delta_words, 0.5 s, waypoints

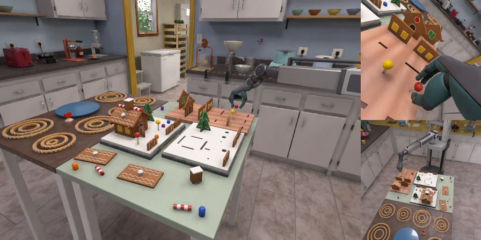R 326 400 1093, 0 100 0, -90 0 44, 29, tips 15 25 122, 24 68 123, 6 69 123, -8 32 78, -18 32 70. Base. Camera 452, 1 41 91, 100 -1 0

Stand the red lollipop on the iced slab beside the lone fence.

R right 0 tipaway 0 close 27t500509500i500491499m500491500r500499499l500500500
